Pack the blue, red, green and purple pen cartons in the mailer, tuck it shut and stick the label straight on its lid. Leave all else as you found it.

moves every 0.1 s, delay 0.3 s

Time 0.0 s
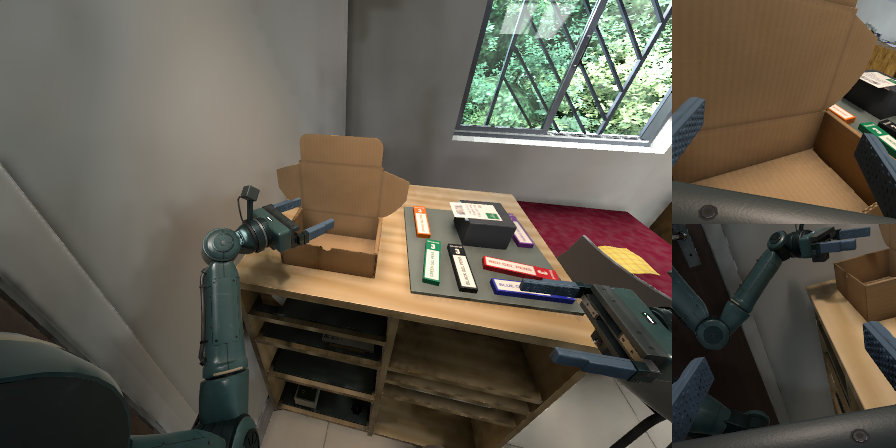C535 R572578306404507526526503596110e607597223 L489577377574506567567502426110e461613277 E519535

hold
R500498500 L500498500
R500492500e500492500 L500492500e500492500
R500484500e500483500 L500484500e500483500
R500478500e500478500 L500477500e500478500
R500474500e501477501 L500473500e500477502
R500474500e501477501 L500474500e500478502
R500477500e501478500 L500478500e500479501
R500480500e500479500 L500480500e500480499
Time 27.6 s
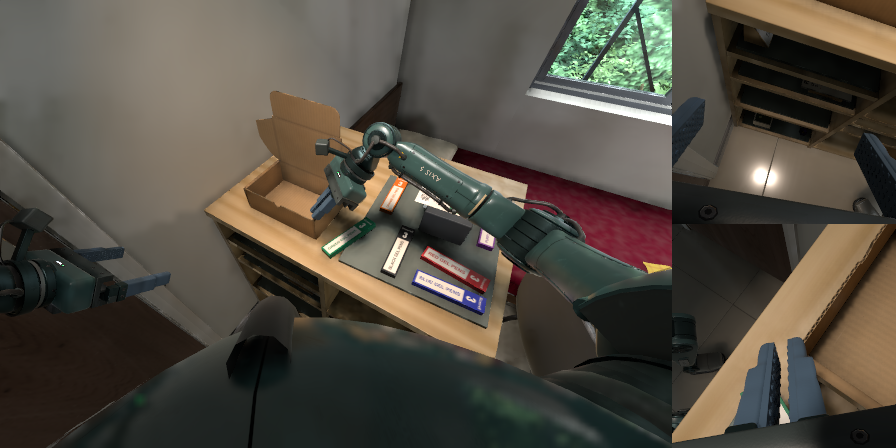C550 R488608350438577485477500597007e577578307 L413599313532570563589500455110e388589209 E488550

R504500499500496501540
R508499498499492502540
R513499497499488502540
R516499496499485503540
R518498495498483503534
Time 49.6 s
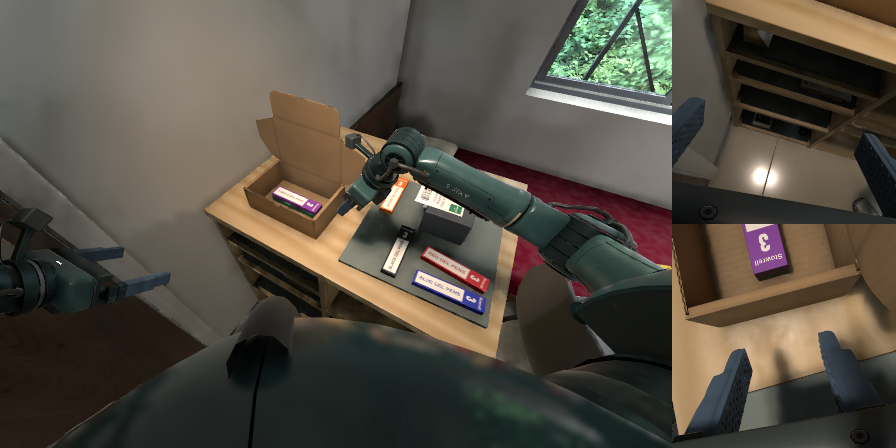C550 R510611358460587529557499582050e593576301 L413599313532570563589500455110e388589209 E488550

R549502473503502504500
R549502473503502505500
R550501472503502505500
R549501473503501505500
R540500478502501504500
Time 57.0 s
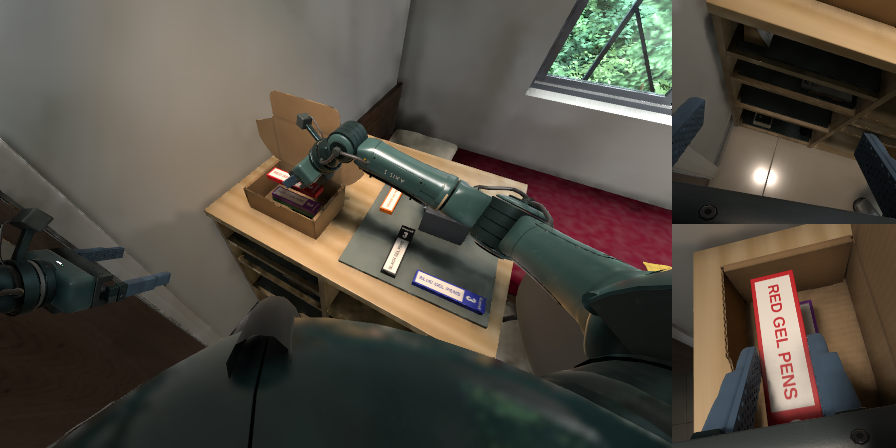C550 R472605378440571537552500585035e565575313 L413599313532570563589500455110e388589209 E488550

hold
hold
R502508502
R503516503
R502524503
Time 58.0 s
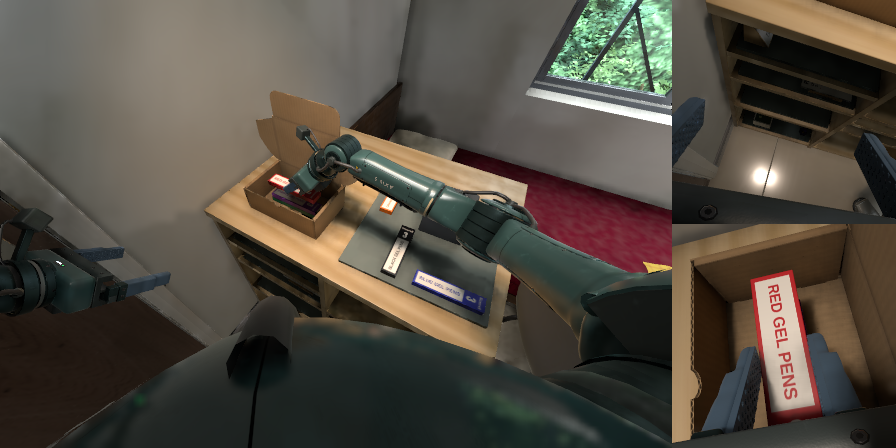C550 R471616382440571537553500585035e561577312 L413599313532570563589500455110e388589209 E488550

R500507500
hold
hold
R500500500500500500525
hold
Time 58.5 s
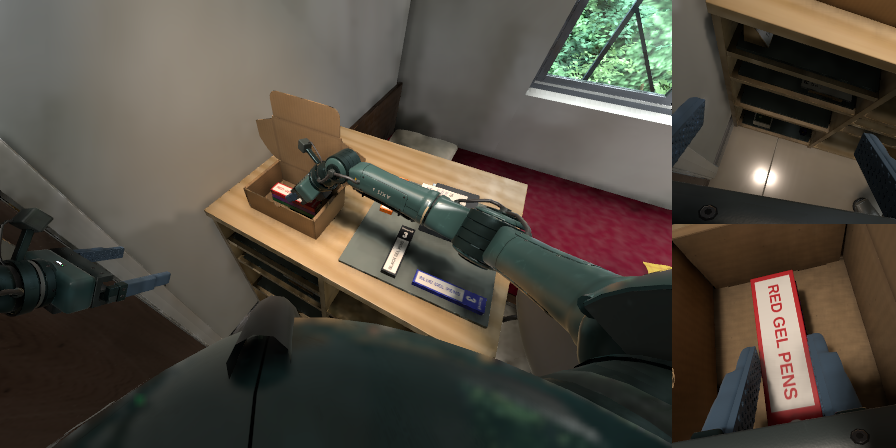C550 R471622382440571537553500585035e560580311 L413599313532570563589500455110e388589209 E488550

R500499500
hold
hold
hold
hold
hold
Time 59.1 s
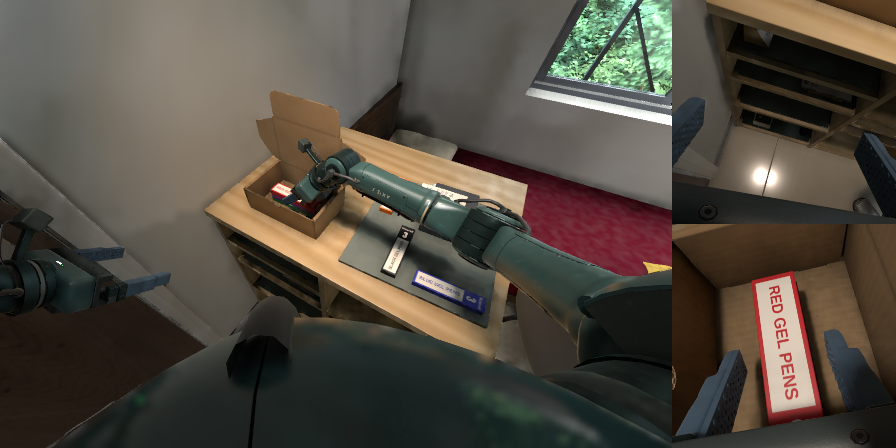C550 R471622382440571537553500585060e560580311 L413599313532570563589500455110e388589209 E488550

R500498500
R500490500
R501480498
R506470493
R514468487
R527478478
R539493471500499500500
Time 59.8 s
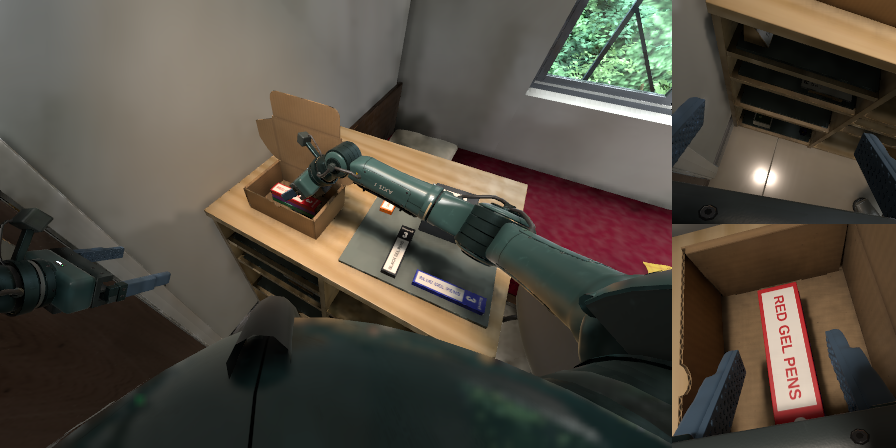C550 R472616381440571537553500585060e561578311 L413599313532570563589500455110e388589209 E488550

R545502468
R546503467
R546503466499499500500
R546503467
R546503467
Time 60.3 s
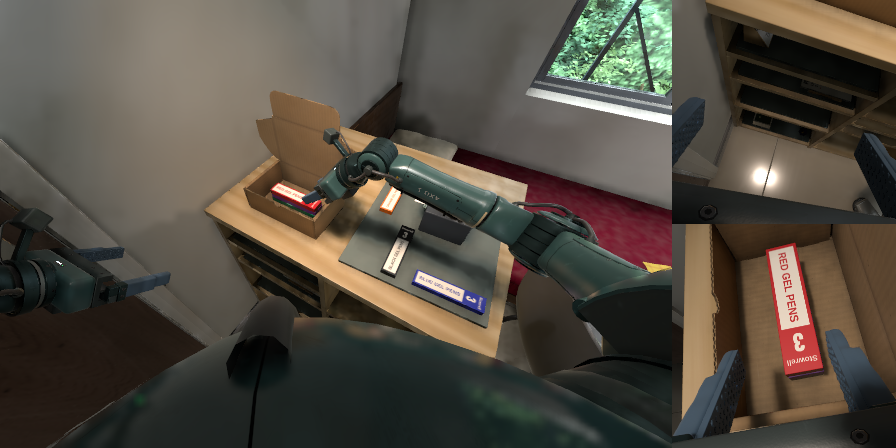C550 R487609370440570537553500585060e581578306 L413599313532570563589500455110e388589209 E488550

R546504467500499500500
R545503468
R546503467499499500500
R546502467
R546503468
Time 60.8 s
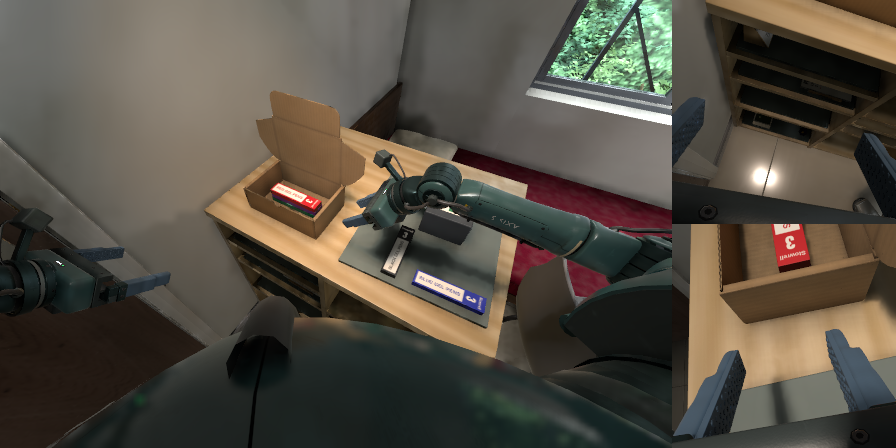C550 R513610350439570537552500586060e606573290 L413599313532570563589500455110e388589209 E488550

R545503468500499500500
R544502468
R542502470
R540502472
R536502475500499500500e503457481
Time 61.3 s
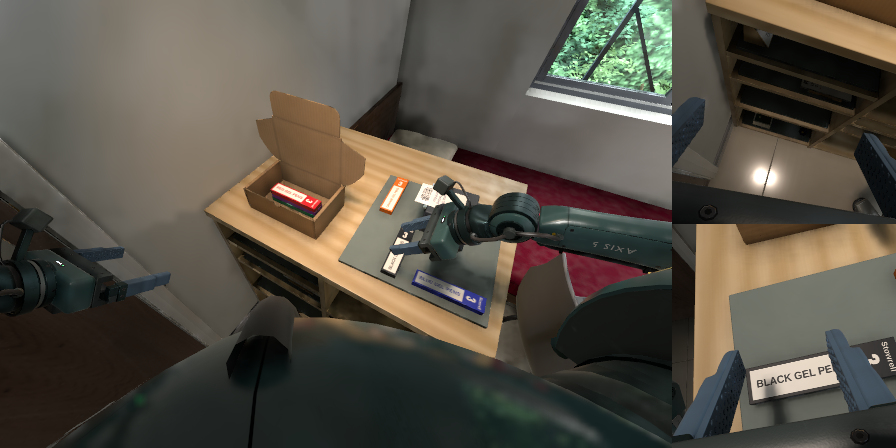C550 R537611333439571536550500586060e626551272 L413599313532570563589500455110e388589209 E488550

R531502479
R529501482
R529502480
R532501477
R531502477
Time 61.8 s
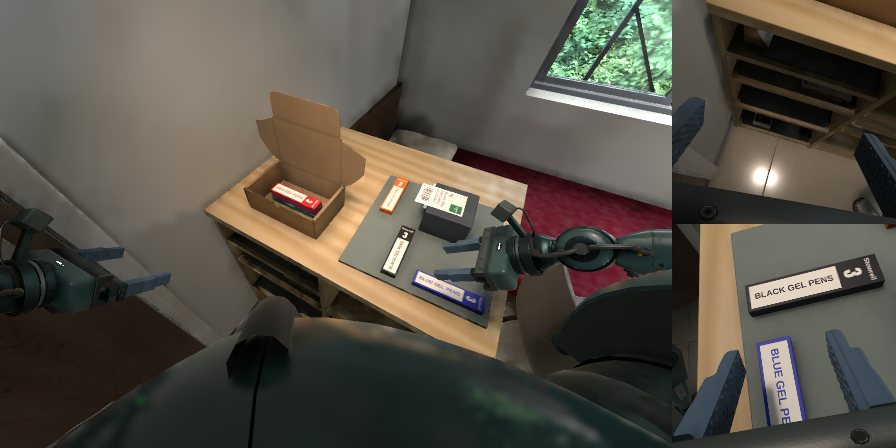C550 R555612319439571535550500587060e630526260 L413599313532570563589500455110e388589209 E488550

R523502482
R515501488
R510501492
R506501495
R503501498
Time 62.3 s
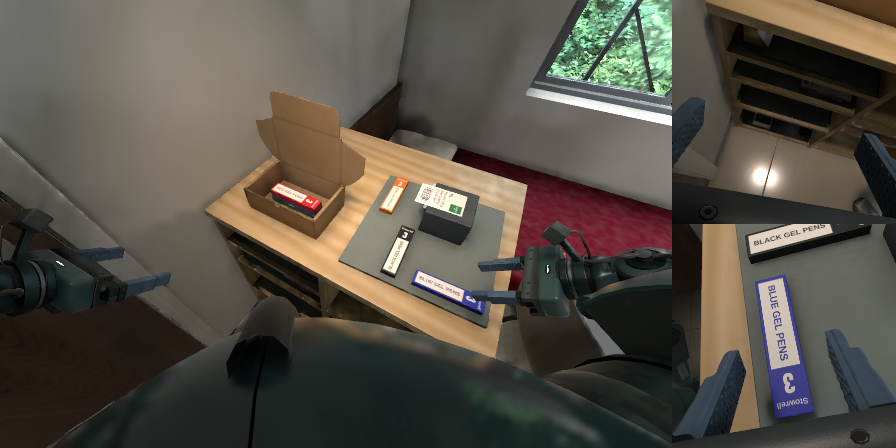C550 R570613309438571535549500587060e630521244 L413599313532570563589500455110e388589209 E488550

R501500500
hold
hold
R495506502
R489513504500499500500
R483520507
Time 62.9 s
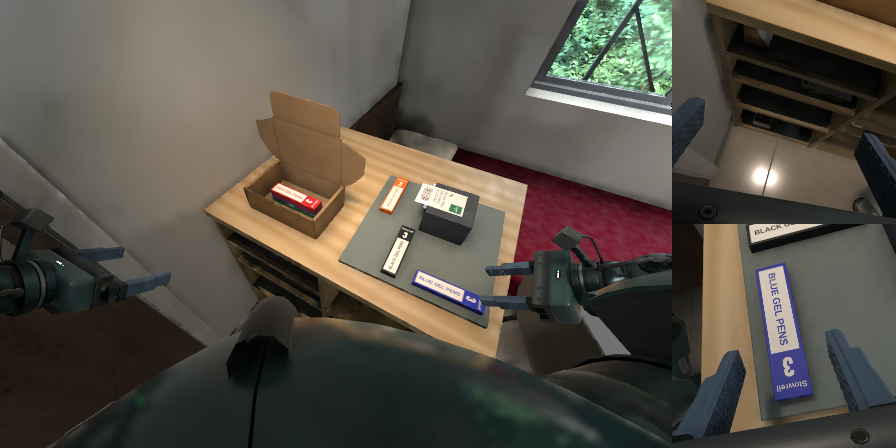C550 R572613307438571535549500587060e630521240 L413599313532570563589500455110e388589209 E488550

R480523509500499500500
R480523509
R483519508
R487515507
R490511505
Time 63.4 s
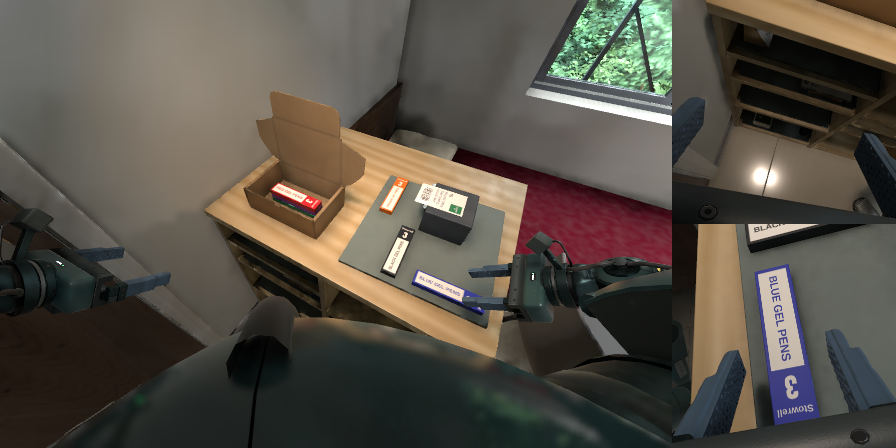C550 R566620310438571534548500588060e631527250 L413599313532570563589500455110e388589209 E488550

R495506502
R498502501
hold
hold
R500500500500500500496
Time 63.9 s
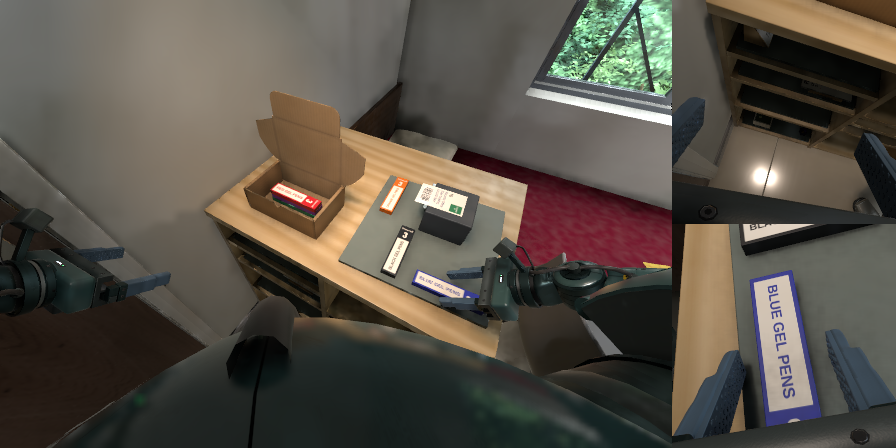C550 R559628313438571534548500588060e631534259 L413599313532570563589500455110e388589209 E488550

hold
R500500500500500500496
R500500500500500500496
R500500500500500500496
R500500500500500500496
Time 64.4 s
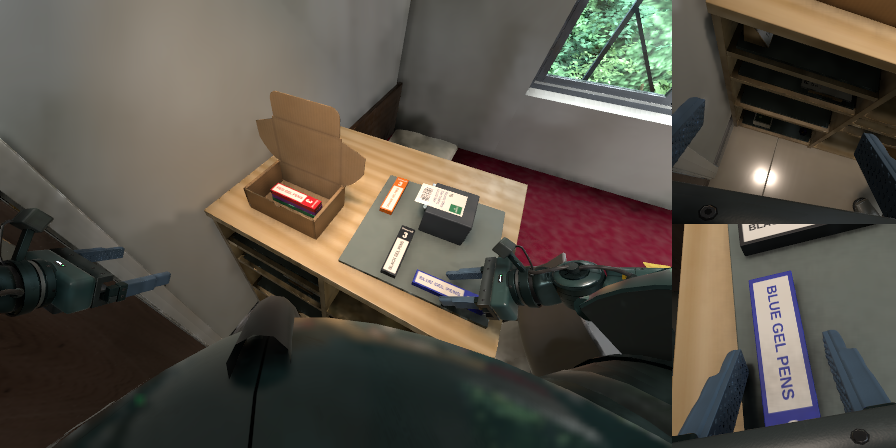C550 R559628313438571534548500588056e631534259 L413599313532570563589500455110e388589209 E488550

R500500500500500500496
R500500500500500500496
R500500500500500500496
R500500500500500500496
R500500500500500500496
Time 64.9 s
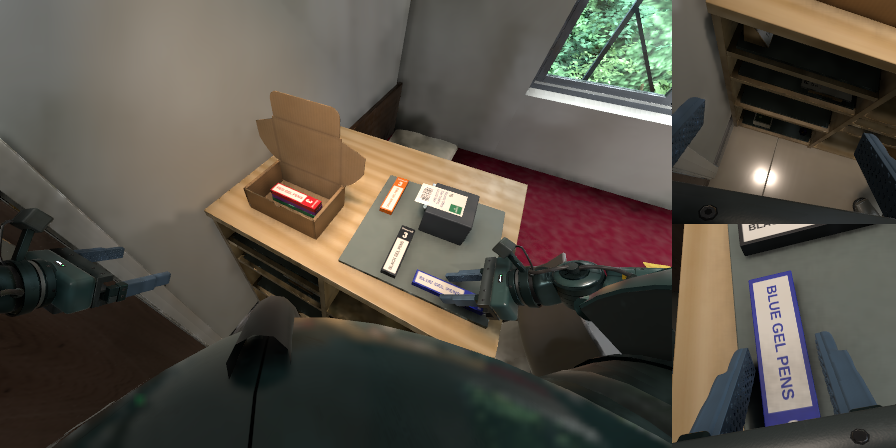C550 R559628313438571534548500588045e631534259 L413599313532570563589500455110e388589209 E488550

R500500500500500500496
R500500500500500500496
R500500500500500500496
hold
R500500500500500500496
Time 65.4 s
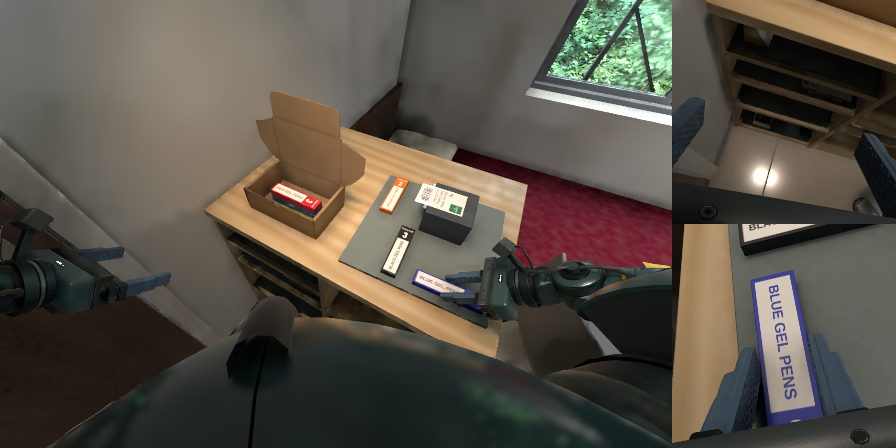C550 R559628313438571534548500588036e631534259 L413599313532570563589500455110e388589209 E488550

R500498500
R500490500
R498482501
R492481505
R484485510
R479488512
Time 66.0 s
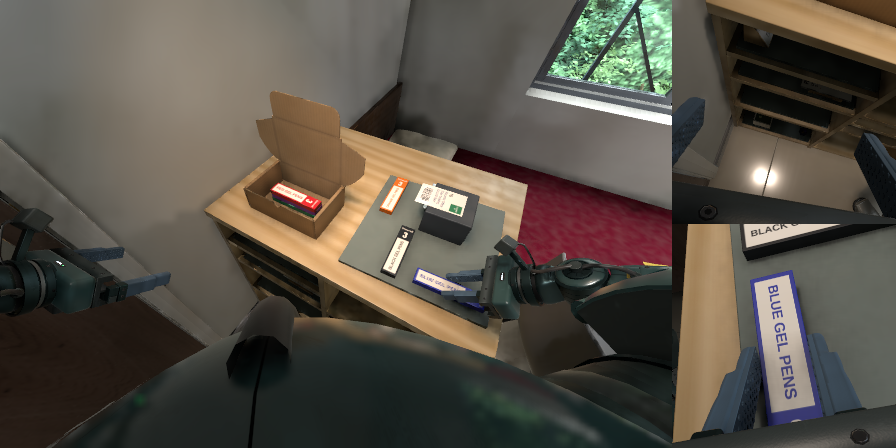C550 R559625313438571534548500588035e631533258 L413599313532570563589500455110e388589209 E488550

R478489513
R475490515
R473491518500501500500
R470492520500502500500
R465490523
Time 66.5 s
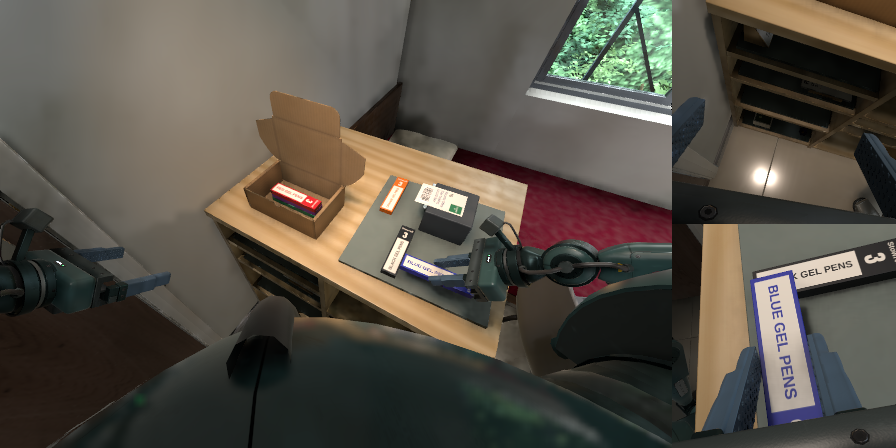C550 R550618318438571534548500588035e630531262 L413599313532570563589500455110e388589209 E488550

R459488526
R456487529500501500500
R455487529500502500500
R455487528
R456487528
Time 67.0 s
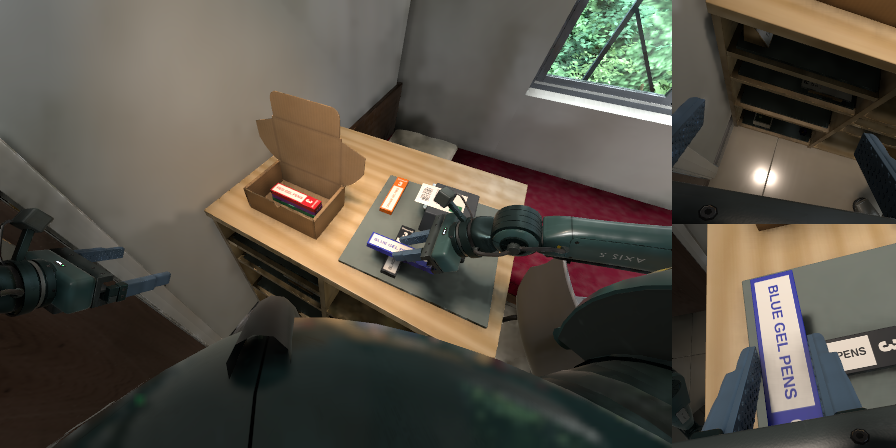C550 R532613331439571535549500587035e627548271 L413599313532570563589500455110e388589209 E488550

R455488529501501500500
R455489530
R455491530500501500500
R456492531e455510533
R457495533500501500500e455505531
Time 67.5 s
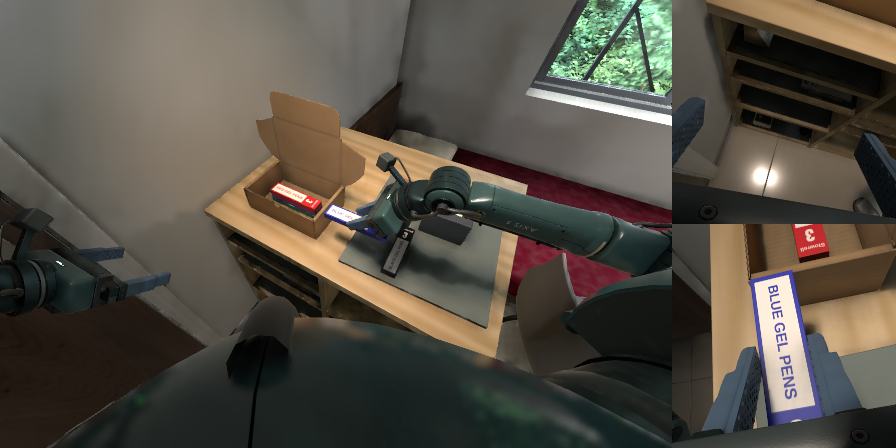C550 R508606346439571537552500586035e610568289 L413599313532570563589500455110e388589209 E488550

R459497536
R460501537
R462503537
R467505534
R473504530
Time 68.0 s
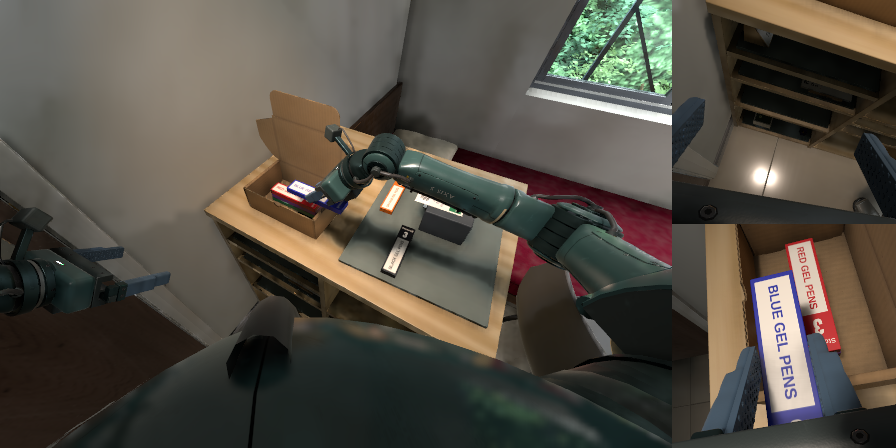C550 R486603364440571537552500585035e586574306 L413599313532570563589500455110e388589209 E488550

R482503521
R489502514
R495501507
hold
hold
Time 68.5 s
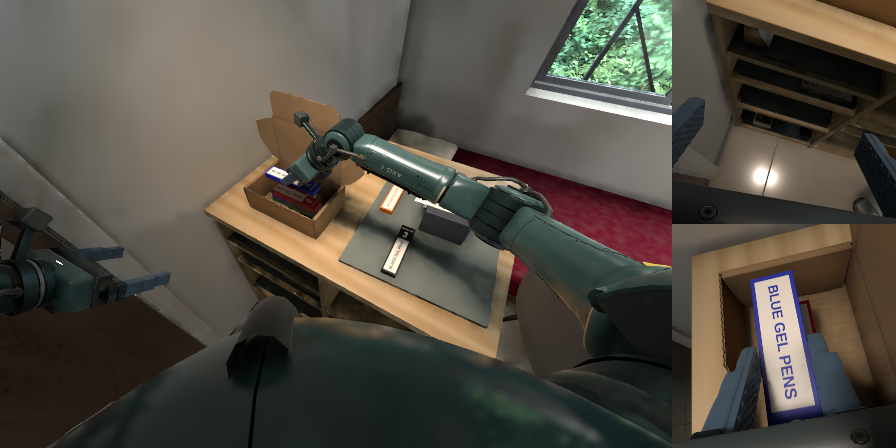C550 R471605379440571537552500585035e565572314 L413599313532570563589500455110e388589209 E488550

R501502500
R502510502
R503519504
R502524504
R502525502
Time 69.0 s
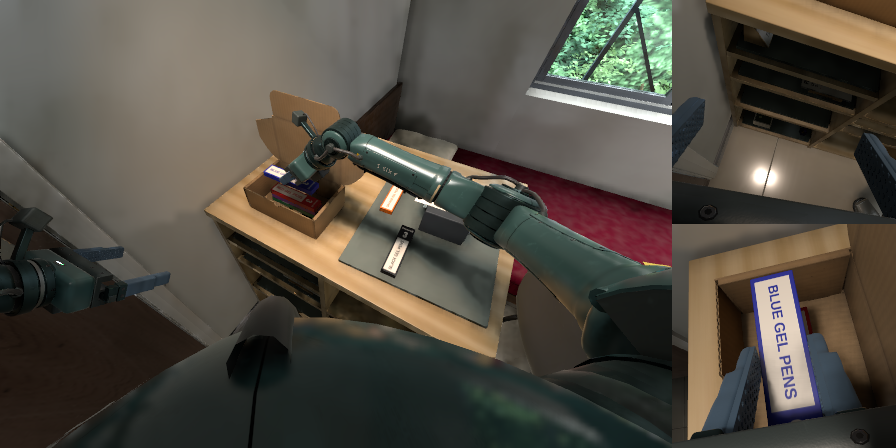C550 R470606381440571537553500585035e563572315 L413599313532570563589500455110e388589209 E488550

R501521501
R501516500
R500508500
hold
hold
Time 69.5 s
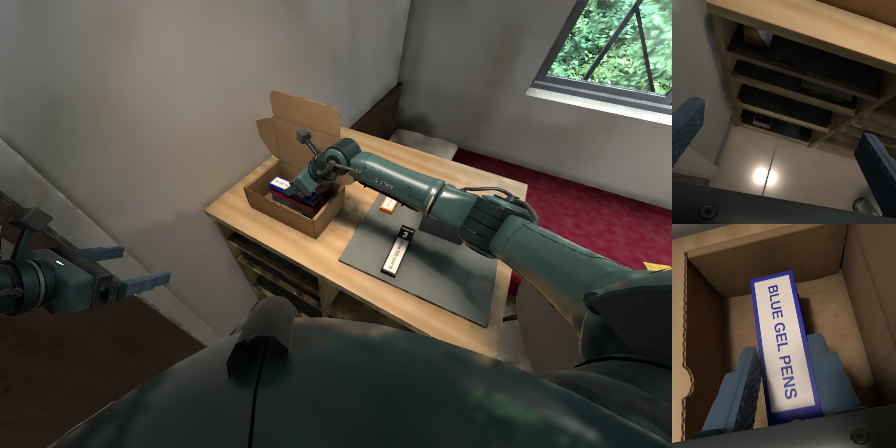C550 R471617382440571537552500585035e562576313 L413599313532570563589500455110e388589209 E488550

hold
R500500500500500500517
hold
R500499500
hold
hold
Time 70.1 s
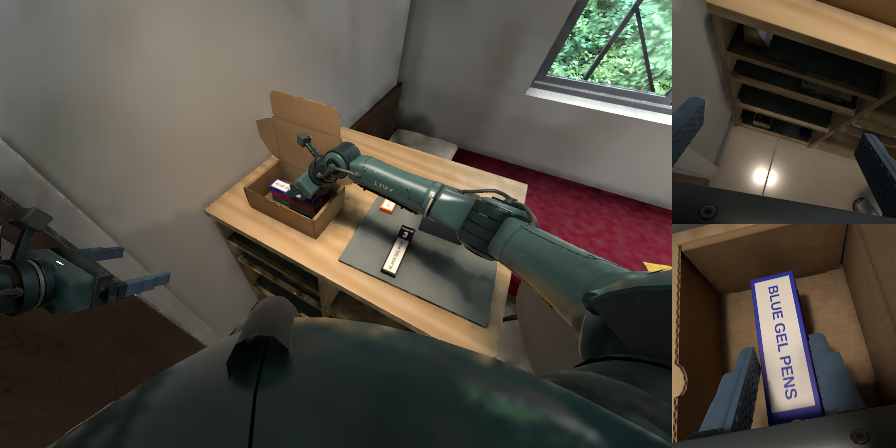C550 R471618382440571537552500585041e561576313 L413599313532570563589500455110e388589209 E488550

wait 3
R500495500
R500486500
R499480493
R497479480499500499500
R496485468499500498500
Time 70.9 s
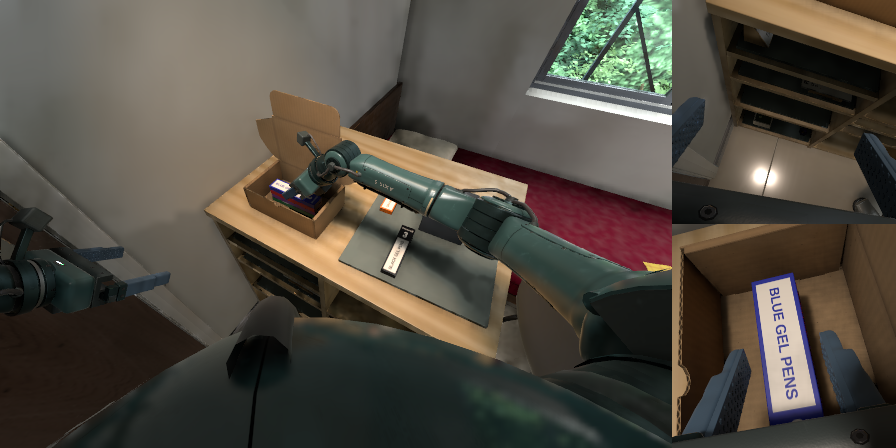C550 R471617382440571537553500585052e562576313 L413599313532570563589500455110e388589209 E488550

R494492462499500497500
R495500465498500497500
R496501474
R498502485499500499500
R499501494
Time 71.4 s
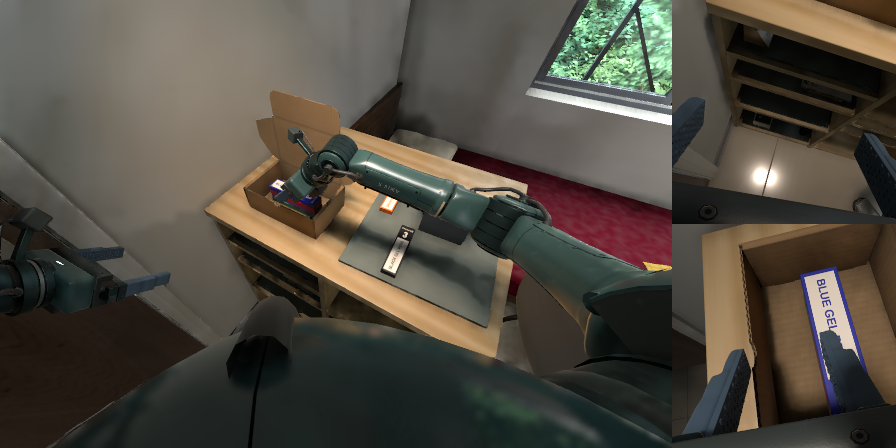C550 R470609370442573536553500585052e566575313 L413599313532570563589500455110e388589209 E488550

hold
hold
R500510500500500500478
R500519500
R500522500
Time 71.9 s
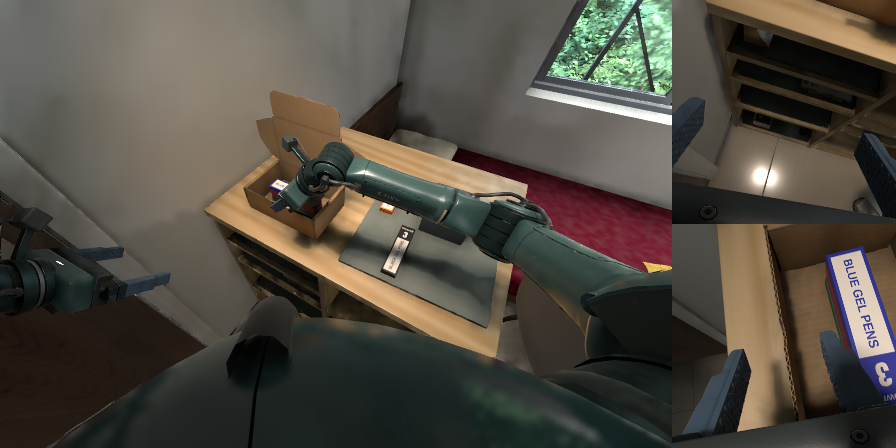C550 R468609363443574535553500585052e567577311 L413599313532570563589500455110e388589209 E488550

R500518500
R500512500
hold
hold
hold
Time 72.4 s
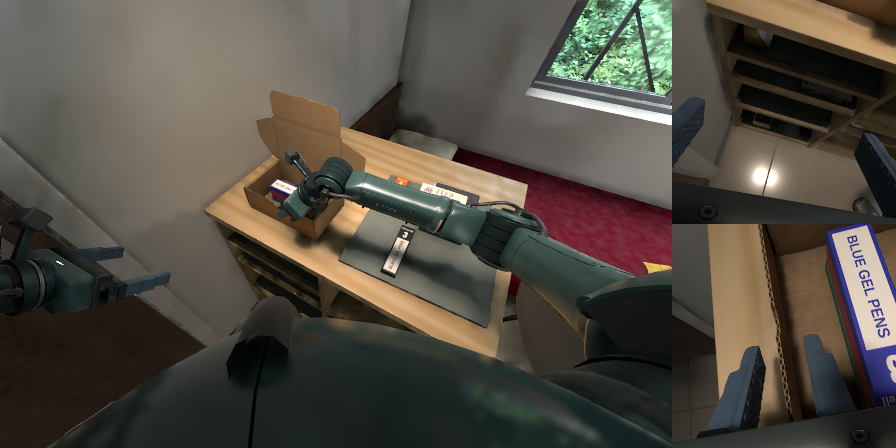C550 R468618363443574535553500585030e567580310 L413599313532570563589500455110e388589209 E488550

R500500499500500500494
hold
R500500500500500500494
R500500500500500500494
R500500500500500500494
R500500500500500500494
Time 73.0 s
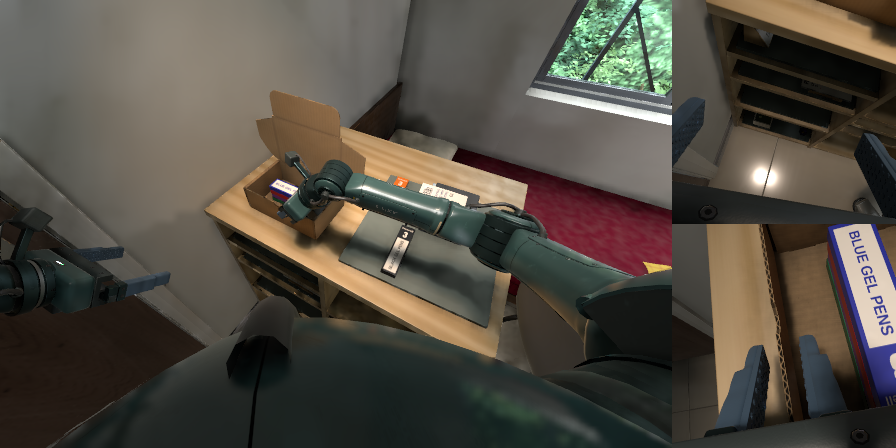C550 R468618363443574535553500585021e567580309 L413599313532570563589500455110e388589209 E488550

R500500500500500500495
R500500500500500500496
R500500500500500500497
R500500500500500500497
hold
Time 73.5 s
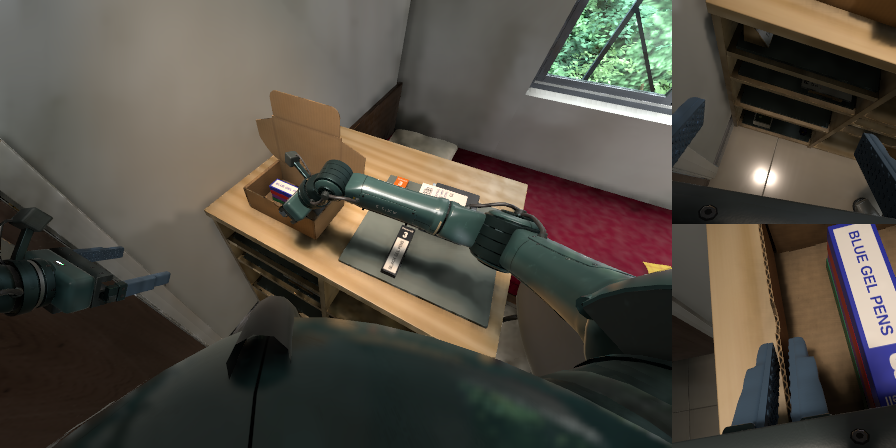C550 R468619363443574535553500585006e567580309 L413599313532570563589500455110e388589209 E488550

hold
R501500499500499500500
R503499496500497500504
R505499492500494500500
R507499489500492500500
R509499487500490500500
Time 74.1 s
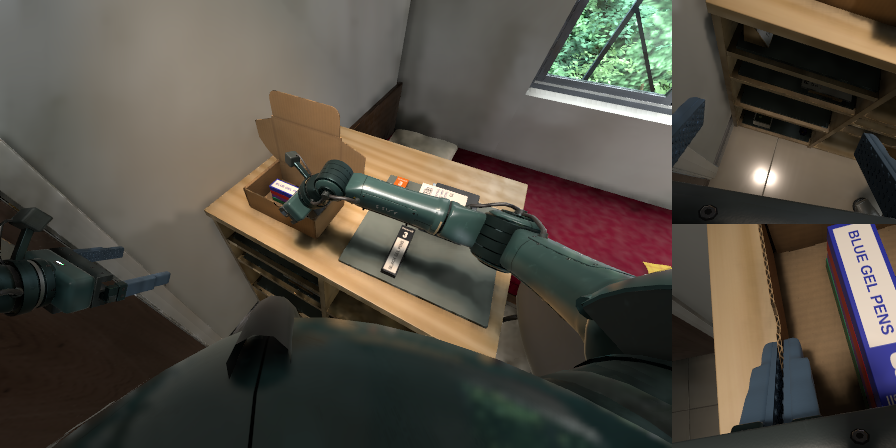C550 R469618363443574535552500585003e567580309 L413599313532570563589500455110e388589209 E488550

R510500485500488500500
R511500485500488500500
R511499485500488500500
R509499487500489500500
R508499489500491500500
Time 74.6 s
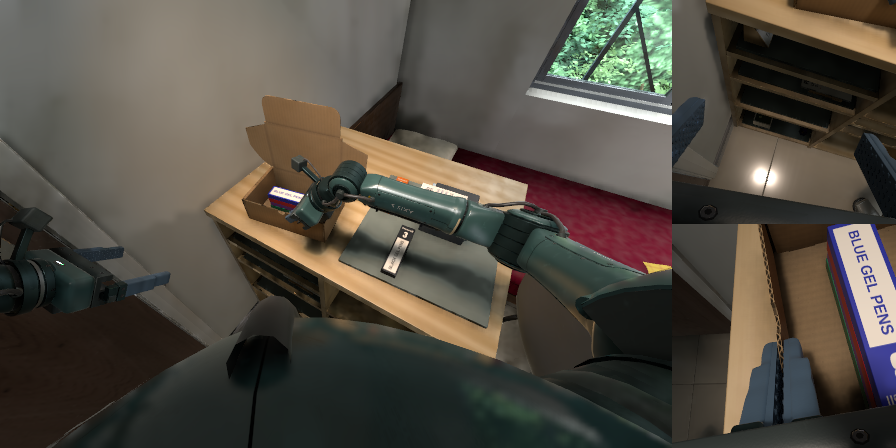C550 R473618356438574524536500593003e573579308 L413599313532570563589500455110e388589209 E488550

R506500491500493500500
R505500494500494500500
R503500496500496500500
hold
hold
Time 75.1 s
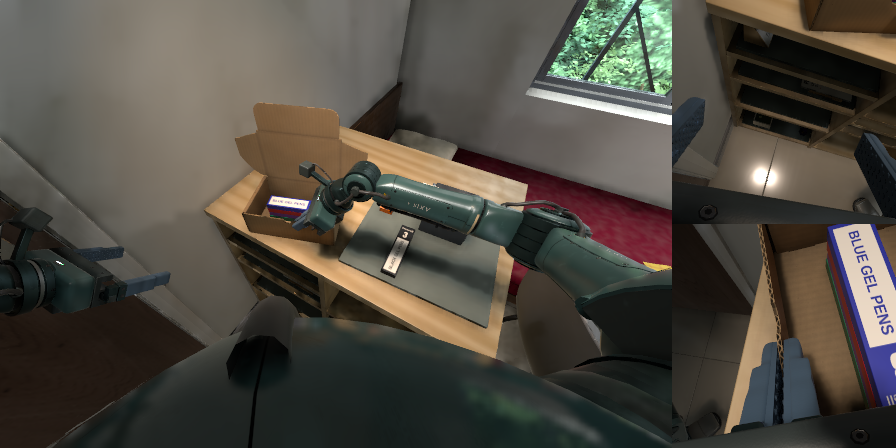C550 R477618350435574514520500598003e579577307 L413599313532570563589500455110e388589209 E488550

hold
R500500500500500500532
hold
hold
hold
hold
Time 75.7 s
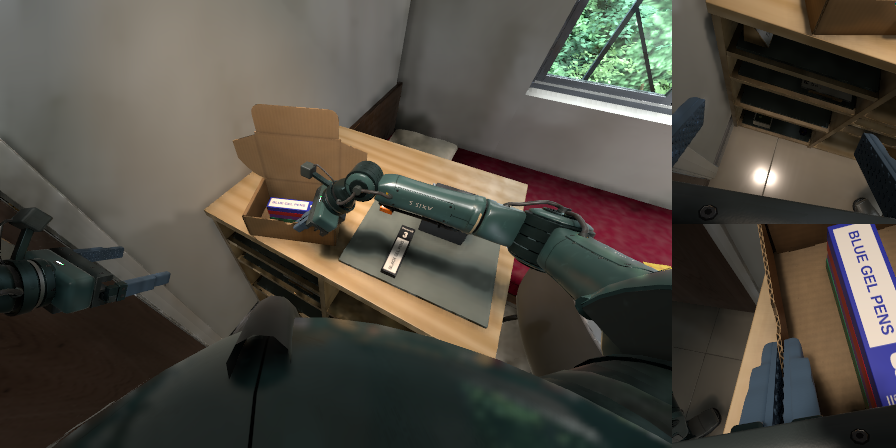C550 R477618349434574512518500598007e580577307 L413599313532570563589500455110e388589209 E488550

hold
R500499500
hold
R500494500
R500486500
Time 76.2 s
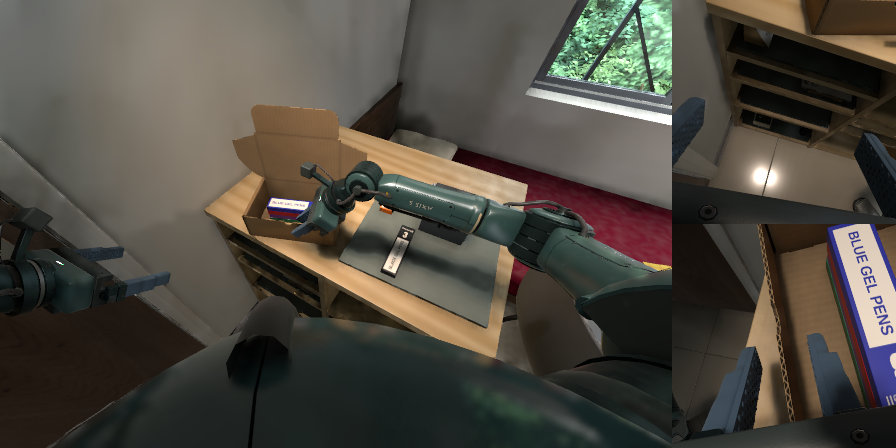C550 R477618349434574512518500598035e580577307 L413599313532570563589500455110e388589209 E488550

R505474498
R514465495
R523463493
R528468491
R527475492
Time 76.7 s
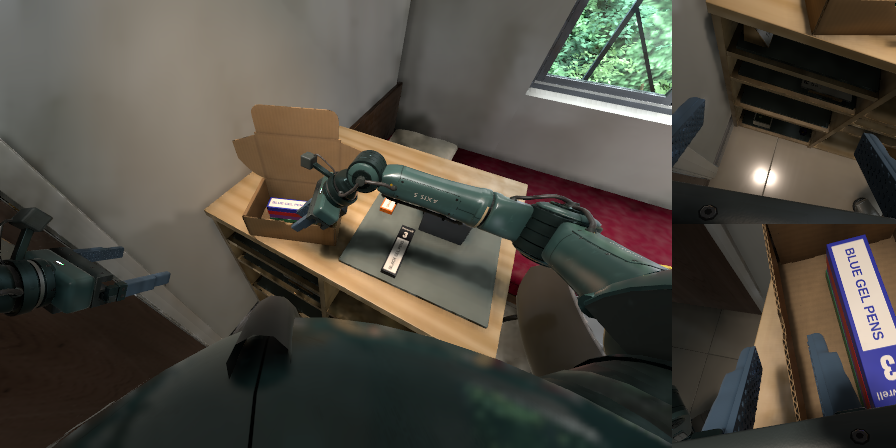C550 R479610349434574512518500598035e581575308 L413599313532570563589500455110e388589209 E488550

R521483494
R512490496
R505496498
hold
hold
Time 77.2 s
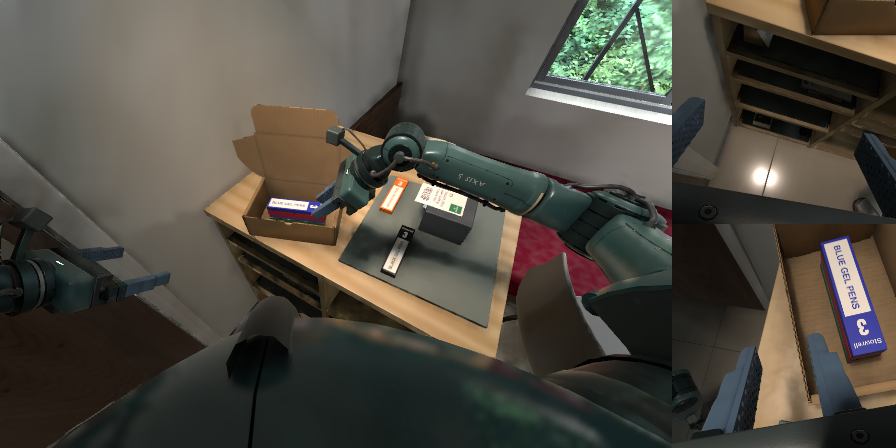C550 R491597345434574512518500598035e594568306 L413599313532570563589500455110e388589209 E488550

B500500499
B500499490
B499496473
B499493455
B498491443
B498491437
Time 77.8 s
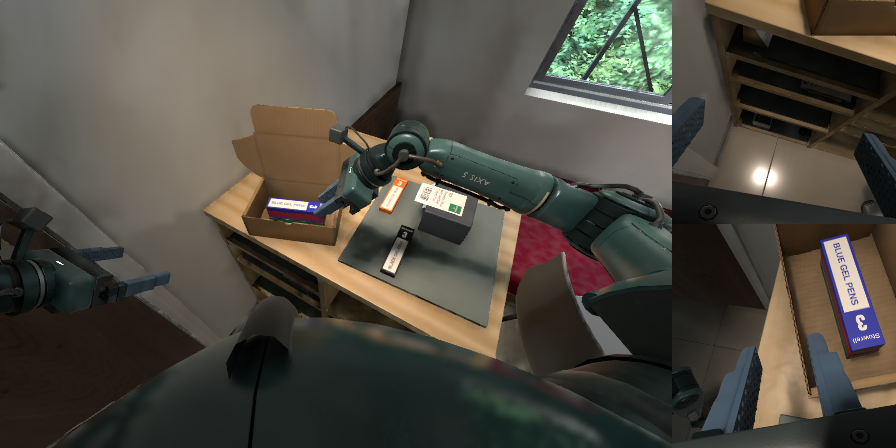C550 R492596345434574512518500598035e595567305 L414599313532570563589500455110e388589209 E488550

B498492441
B499493450
B499495466
B500498485
hold
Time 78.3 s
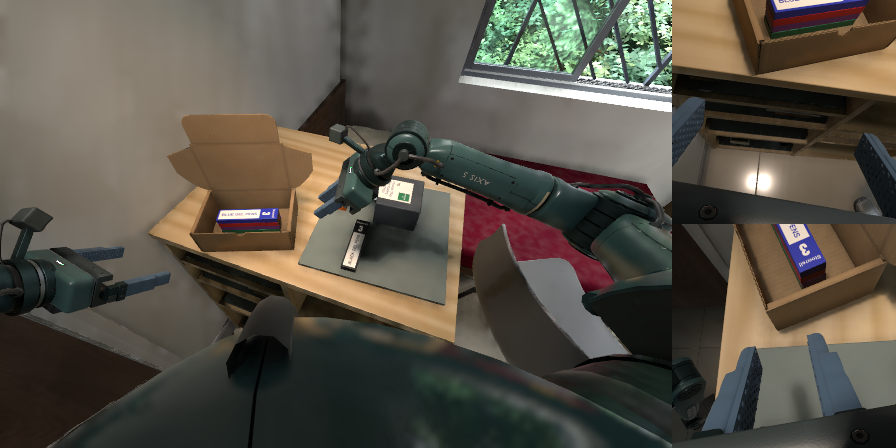C550 R492596345434574512518500598035e597567303 L413599313532570563589500455110e388589211 E488550

hold
hold
hold
R496498504501499498500 L499497505499502502460
R492495509502498495500 L497494511499505504460
